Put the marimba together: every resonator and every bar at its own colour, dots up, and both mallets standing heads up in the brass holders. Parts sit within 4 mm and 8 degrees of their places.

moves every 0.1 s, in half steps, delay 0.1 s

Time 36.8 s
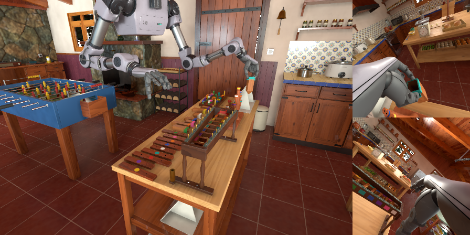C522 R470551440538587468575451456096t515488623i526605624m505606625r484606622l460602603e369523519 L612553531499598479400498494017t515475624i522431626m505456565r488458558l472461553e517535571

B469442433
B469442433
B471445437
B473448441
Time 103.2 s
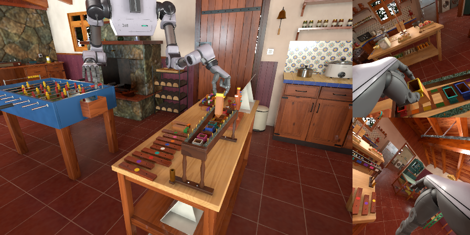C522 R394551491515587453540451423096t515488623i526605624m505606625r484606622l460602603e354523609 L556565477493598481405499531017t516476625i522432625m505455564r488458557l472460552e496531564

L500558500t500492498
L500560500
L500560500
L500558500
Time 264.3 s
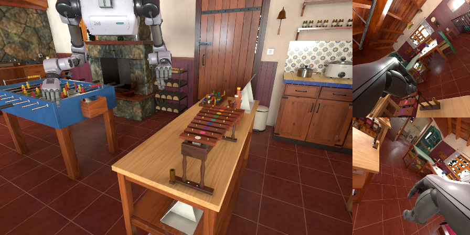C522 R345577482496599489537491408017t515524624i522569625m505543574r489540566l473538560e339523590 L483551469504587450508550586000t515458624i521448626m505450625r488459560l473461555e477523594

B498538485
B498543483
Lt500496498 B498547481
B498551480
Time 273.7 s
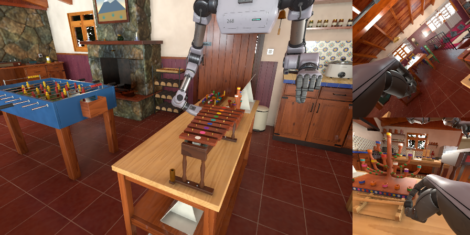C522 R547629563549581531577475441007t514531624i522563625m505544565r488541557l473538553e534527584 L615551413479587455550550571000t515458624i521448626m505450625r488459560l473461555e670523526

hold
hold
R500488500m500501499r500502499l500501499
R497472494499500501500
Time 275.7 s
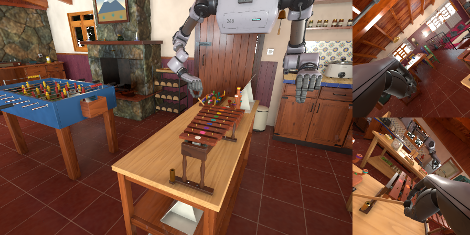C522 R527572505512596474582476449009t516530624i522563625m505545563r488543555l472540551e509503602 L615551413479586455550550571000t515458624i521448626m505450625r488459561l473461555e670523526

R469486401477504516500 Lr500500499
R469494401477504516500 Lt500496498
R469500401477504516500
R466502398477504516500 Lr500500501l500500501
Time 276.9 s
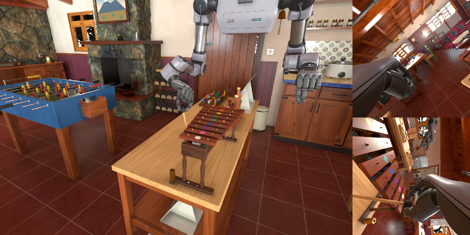C522 R505570439479570432586480453008t515530624i522563625m505545563r488543555l472540551e535541549 L615551413479586454550550571000t515458624i521448626m505450625r488459560l473461554e669523526

R470504408480506513500
R471504412480504513500
R474506421482502513500 Lt500496499
R476508427484504512500
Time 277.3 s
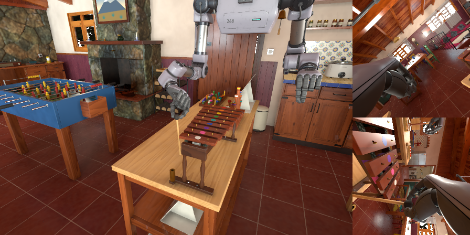C522 R498571417471556423587482454008t515530624i522563625m505545563r488543555l472540551e534541533 L615551413479586454550550571000t515458624i521448626m505450625r488459560l473461554e669523526

R481510441487504509500
R485512457491502508500
R491512478
R496510493
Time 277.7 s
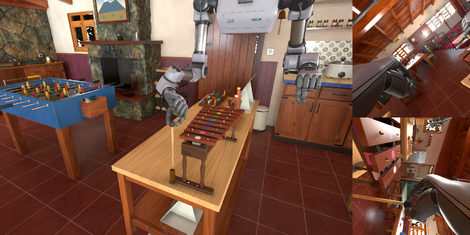C522 R495572409467550420587484454008t515530624i522563625m505545563r488543555l472540551e532540524 L615551413479586455550550571000t515458624i521448626m505450625r488459560l473461554e669523526

hold
R500502503
hold
hold
hold
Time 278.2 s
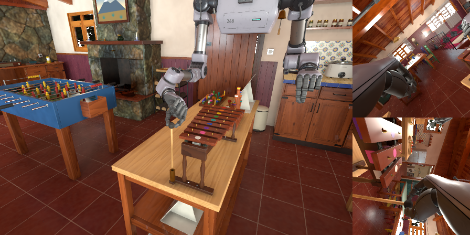C522 R495573409467551420587484454008t515530624i522563625m505545563r488543555l472540551e532541525 L615551413479587455550550571000t515458624i521448626m505450625r488459560l473461554e670523526

R501508501
R501514501
R501516501
R500510500
R500506500
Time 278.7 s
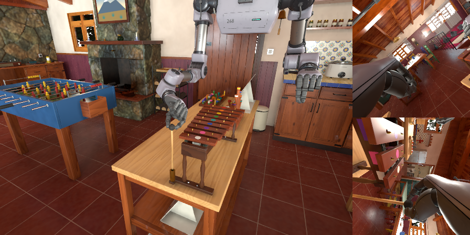C522 R495576409467551420587484454008t515530624i522563625m505545563r488543555l472540551e532541525 L615551413479587455550550571000t515458624i521448626m505450625r488459560l473461554e670523526

hold
hold
hold
R499500501
R497498503
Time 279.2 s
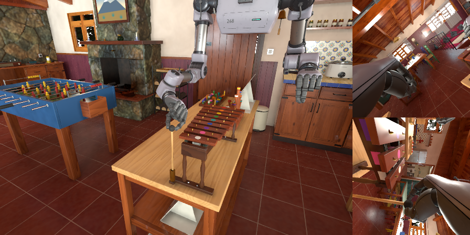C522 R495576409467551420587484454008t515530624i522563625m505545563r488543555l472540551e532540525 L615551413479587455550550571000t515458624i521448626m505450625r488459560l473461554e670523526

R497500503
R499506501
R500508500
hold
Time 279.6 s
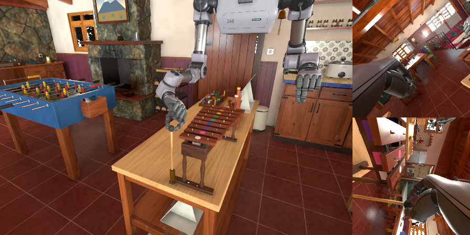C522 R495577410467551420587484454008t515530624i522563625m505545563r488543555l472540551e531540525 L615551413479587455550550571000t515458624i521448626m505450625r488459560l473461554e670523526

R500502500
hold
R500504500
R500506500
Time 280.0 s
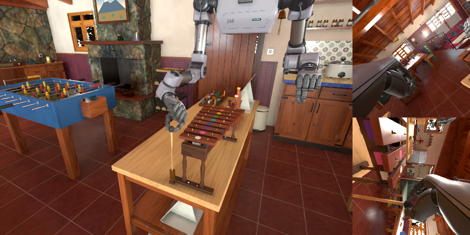C522 R495578410467551420587484454008t515530624i522563625m505545563r488543555l472540551e531540525 L615551413479587455550550571000t515458624i521448626m505450625r488459560l473461554e670523526

R501510499
R501510499
R500508500
R500508500
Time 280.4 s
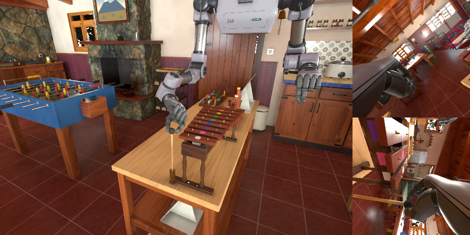C522 R495580410467551420587484454008t515530624i522563625m505545563r488543555l472540551e531540525 L615551413479587455550550571000t515458624i521448626m505450625r488459560l473461554e670523526

R500510500
R503510500
R501510501
R500510500
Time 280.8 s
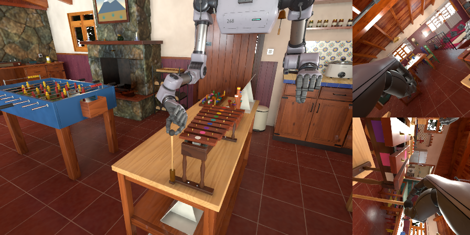C522 R495582410467551420587484454008t515530624i522563625m505545563r488543555l472540551e531540524 L615551413479587455550550571000t515458624i521448626m505450625r488459560l473461554e670523526

R500510500
R500510500
R500512500
R500512500
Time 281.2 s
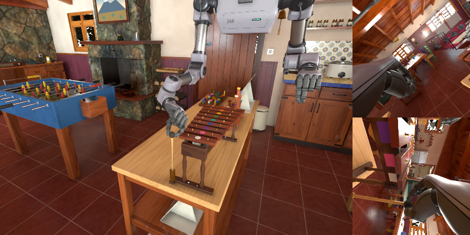C522 R495584410467551420587484454008t515530624i522563625m505545563r488543555l472540551e530540524 L615551413479587455550550571000t515458624i521448626m505450625r488459560l473461554e670523526

R500510500
R500512500
R500512500
R500512500
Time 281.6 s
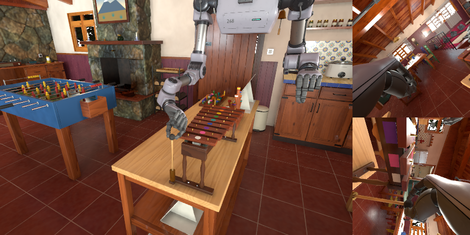C522 R495586410467551420587484454008t515530624i522563625m505545563r488543555l472540551e530540524 L615551413479587455550550571000t515458624i521448626m505450625r488459560l473461554e670523526

R500512500
R500510500
R500510500
R500508500
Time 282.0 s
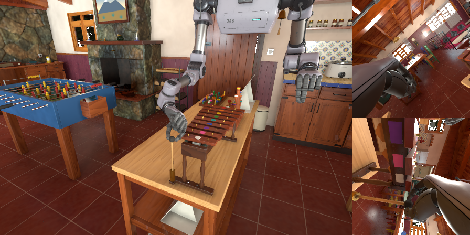C522 R495589410467551420587484454008t515530624i522563625m505545563r488543555l472540551e529540523 L615551413479587455550550571000t515458624i521448626m505450625r488459560l473461554e670523526

R500504500
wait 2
Rt502507498i499493498
Rt501502500i500498500
Rt500499500i500501500
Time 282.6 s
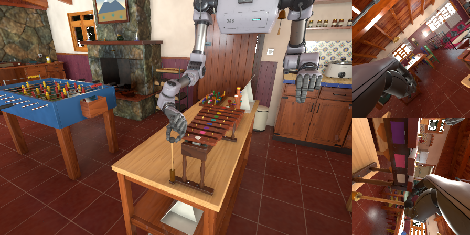C522 R495589410467551420587484454009t514530624i522563625m505545563r488543555l472540551e529540523 L615551413479587455550550571000t515458624i521448626m505450625r488459560l473461554e670523526

hold
Rt500499500i500501500
Rt500499500i500501500
Rt500496500i500504500
hold
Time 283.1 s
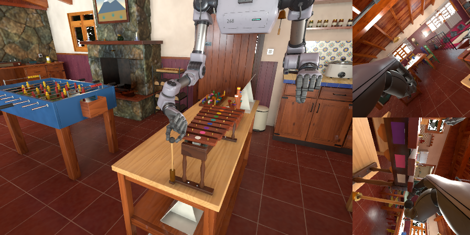C522 R495589410467551420587484454012t514528624i522566626m505545563r488543555l472540551e529540523 L615551413479587455550550571000t515458624i521448626m505450625r488459560l473461554e670523526

Rt500496500m500499504r500498503l500499503
Rt501498500m500499506r500499505l501498505
R500496500t501498500i500501500r500499505l501498506
R501484501m500500506r500499506l500499505
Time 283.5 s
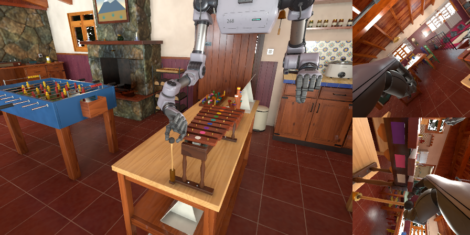C522 R495589410467551420587484454017t515524624i522569626m505544568r488542560l473538555e529540523 L615551413479587455550550571000t515458624i521448626m505450625r488459560l473461554e670523526

R505472509503500500500m500500505r500499505l500500504
R513460532507500496500m500499505r500499504
R520456558513498491500r500499503
R529472585518498487500
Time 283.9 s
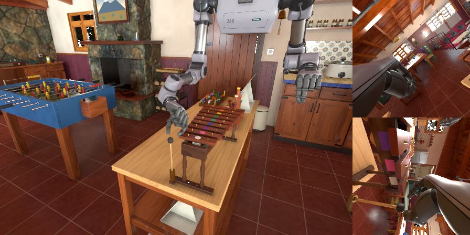C522 R498582416469556423587484453018t515523624i522569626m505543574r489541565l473538559e533541530 L615551413479587455550550571000t515458624i521448626m505450625r488459560l473461554e670523526

R534490596522498485500t500501500i500499500
R537498602523496484500t500505499i499495499m500500499r500500499l500500499
R538498604522496483500t500500501i500501500m500500501r500499500l500499500
R537500602522496483500t500500501i500501500r500500501
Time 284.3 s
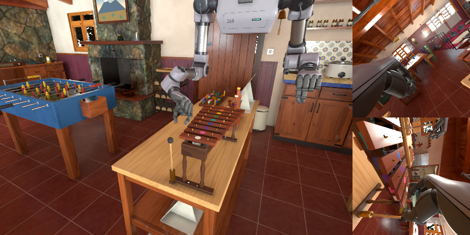C522 R506580438478571433586481452014t515526624i522566625m505543573r489540566l473538559e538541547 L615551413479587455550550571000t515458624i521448626m505450625r488459560l473461554e670523526

R538500601523496484500t500498501m500500501r500500501
R537498602523496484500
R537500602523496481500
R535500601523494481500
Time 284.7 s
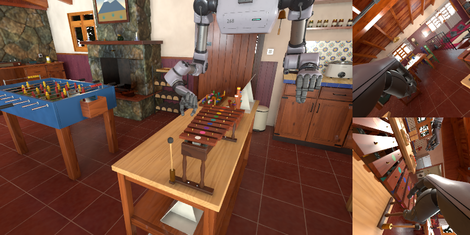C522 R515580460489583445585479451017t515524625i522569625m505543575r489540567l473537559e538537565 L615551413479587455550550571000t515458624i521448626m505450625r488459560l473461554e670523526

R535498601523494484500
R537500602523496484500
R537500599522496483500
R535500598522496483500
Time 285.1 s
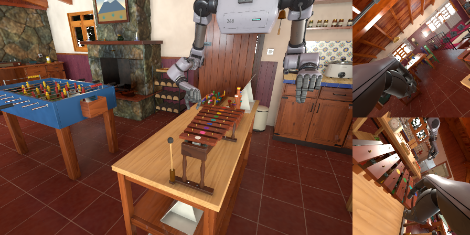C522 R523580483501592460583477450017t515524625i522569625m505543575r489540567l473537559e534527584 L615551413479587455550550571000t515458624i521448626m505450625r488459560l473461554e670523526

R535500601523496484500
R537500599525496483500
R537502599525496483500
R535506601523496481500
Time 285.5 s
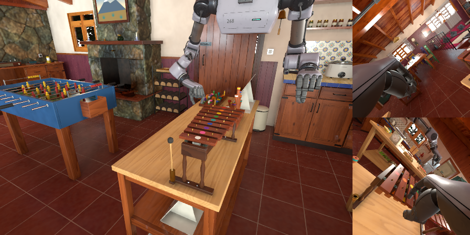C522 R532581505513596477582476448017t515524625i522569625m505543575r489540567l473537559e526514599 L615551413479587455550550571000t515458624i521448626m505450625r488459560l473461554e670523526

R535514598522496483500
R535526598525496483500
R534536591526496481500
R532550588528496480500
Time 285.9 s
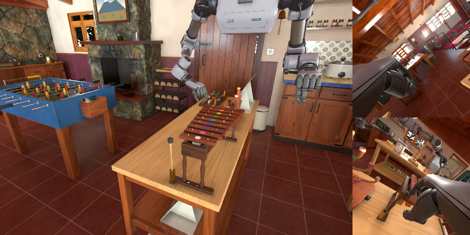C522 R541587529528596497580475445017t515524625i522569625m505543575r489540567l473537559e523504606 L615551413479587455550550571000t515458624i521448626m505450625r488459560l473461554e670523526

R528562580526496481500
R525576572526496481500
R521584565526494481500
R520592558525494483500
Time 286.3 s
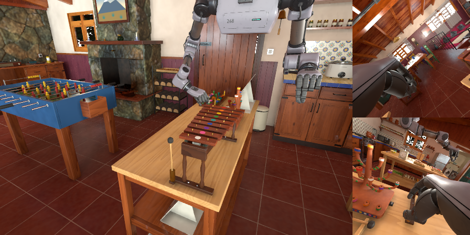C522 R546601543540591514578474443017t515524625i522569625m505543575r489540567l473537559e532511602 L615551413479587455550550571000t515458624i521448626m505450625r488459560l473461554e669523526

R518594549525496486500
R517594542523496487500
R511588533517496489500
R506574519510498493500
